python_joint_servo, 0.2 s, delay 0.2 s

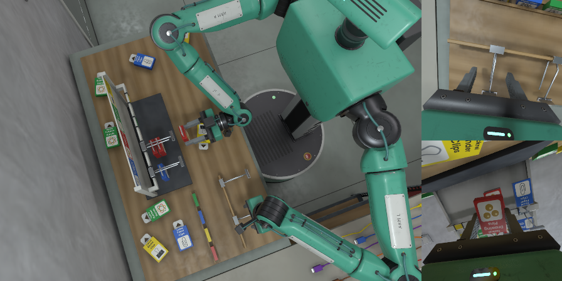R joints 92 7 -129 121 7 -114 -41, 546 -30 1001, 99 -10 -13, 12 99 12, 51. L joints 69 71 -78 129 72 -82 52, 464 321 963, 17 -2 -98, -11 -99 0, 62. Torso joints 675. Base. Camera 596 251 2051, -11 -21 -97, -90 44 1
right.servo_j([1.613, 0.130, -2.244, 2.116, 0.127, -1.987, -0.723])
right.gripper.move(0.051)
left.servo_j([1.198, 1.247, -1.354, 2.256, 1.251, -1.429, 0.903])
left.gripper.move(0.062)
torso.move(0.675)
base.move(0.000, 0.000, 0.000)

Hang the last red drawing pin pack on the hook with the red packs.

right.servo_j([1.650, 0.077, -2.318, 2.014, 0.084, -1.973, -0.790])
right.gripper.move(0.047)
left.servo_j([1.198, 1.246, -1.354, 2.258, 1.248, -1.430, 0.908])
